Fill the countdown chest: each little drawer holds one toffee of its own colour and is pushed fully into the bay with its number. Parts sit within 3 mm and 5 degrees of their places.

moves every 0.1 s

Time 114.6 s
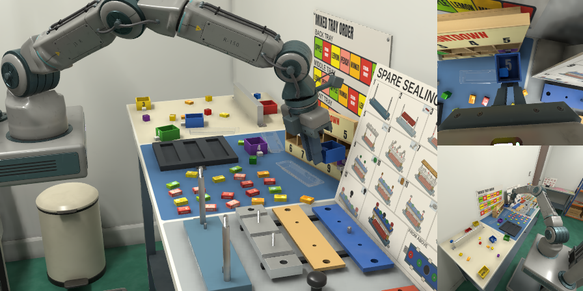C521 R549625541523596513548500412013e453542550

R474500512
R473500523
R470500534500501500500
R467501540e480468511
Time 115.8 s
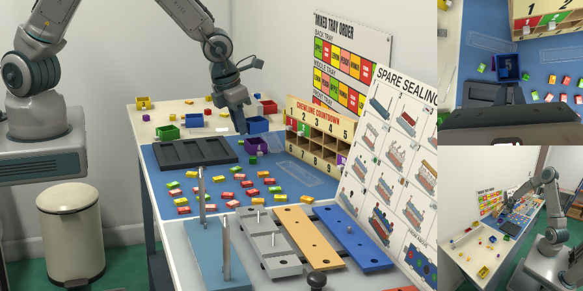C521 R511626596524596511542500409013e435508576

R479499559500503501500
R482500554
R486500548500502500500
R490500542
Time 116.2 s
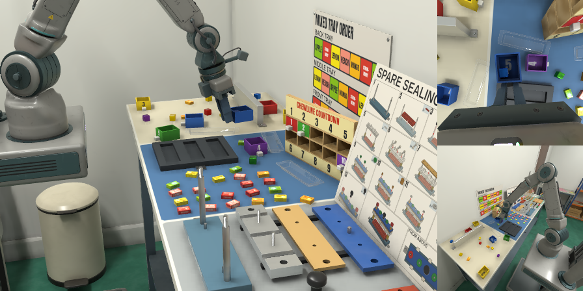C521 R503626618524597510539500408013e433504592

R496499538501501500500
R500500536
R503500534500501500500
R505501533
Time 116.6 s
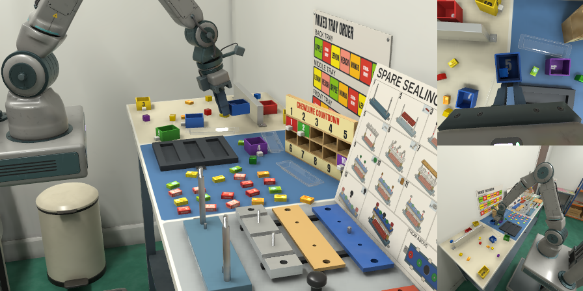C521 R502626633524597510537500407013e434504601

R505502533
R503503532
R500506531e507506517
R497509530500501499500e506507518
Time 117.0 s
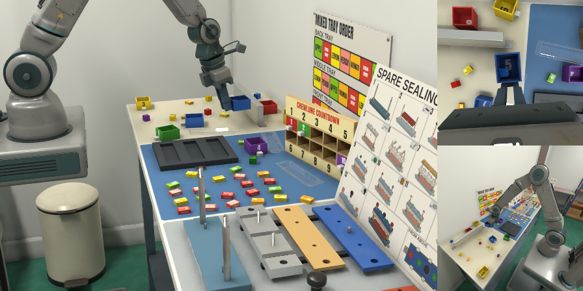C521 R503627646524597510537500407013e437507610

R495515526e506508520
R493518521500501500500e506509520
R495521513e508509517
R497521507e509510514
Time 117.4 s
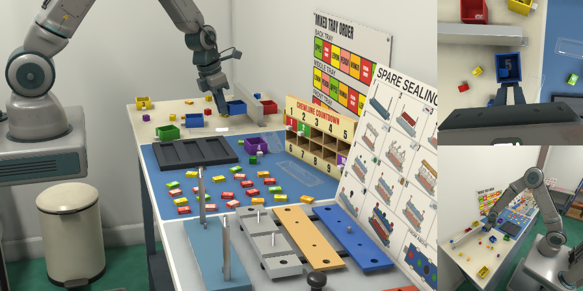C521 R500634655524597509536500407013e440510617

R499519503
R499516500
R500511500
R500507500
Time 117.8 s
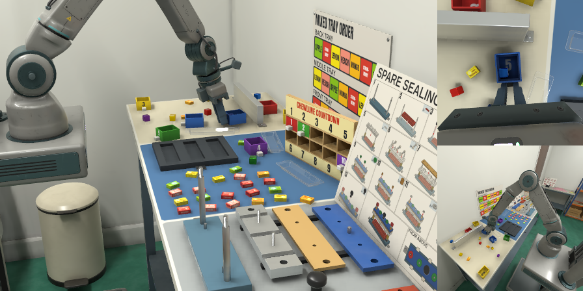C521 R500641656524597509536500407013e443514621

R500503500
R500501499500500500512
hold
R500500500
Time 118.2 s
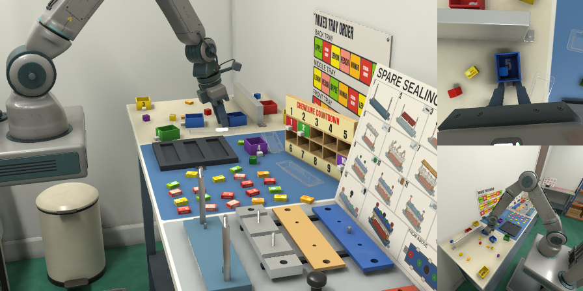C521 R500642656524597509536500407025e443514621

hold
hold
hold
R500489500501502500500
R501478500502506501500
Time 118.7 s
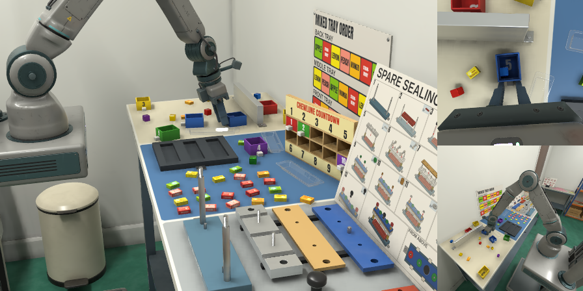C521 R500639656524597510534501406025e443513621

R503477500503515504500
R505485501504524506500
R507491503504531508500
R507492503505534508506
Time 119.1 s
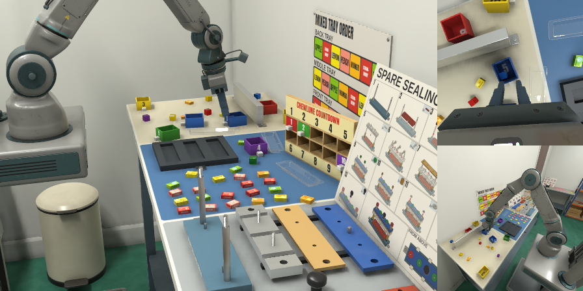C521 R502633657518598507498507400027e440511620

R507493502505535508500
R507494502504536508503
R507494503502536507500
R507494503502536507503
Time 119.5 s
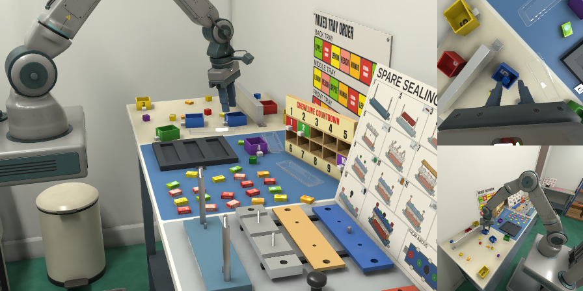C521 R505631658511599504454509412034e441513624

R507494502501536507500
R508494501501535506500
R507495502500532505500
R505496502499527505503
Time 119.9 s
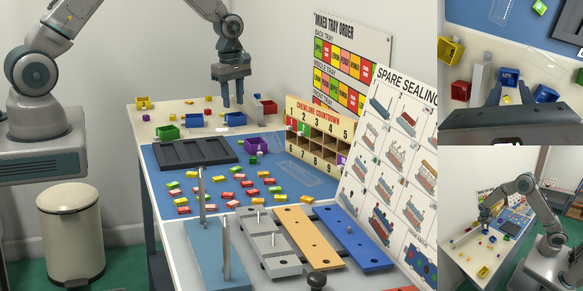C521 R508628659503600501414503449040e442516630

R504497501499520504500
R503498501500514502500
R502498500500507501500
R500499500500502500500
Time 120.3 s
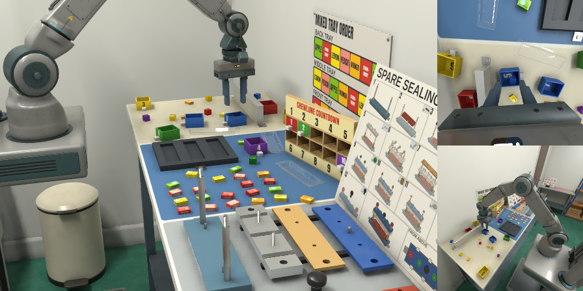C521 R509627659500600500407500464040e442518632

hold
hold
hold
hold
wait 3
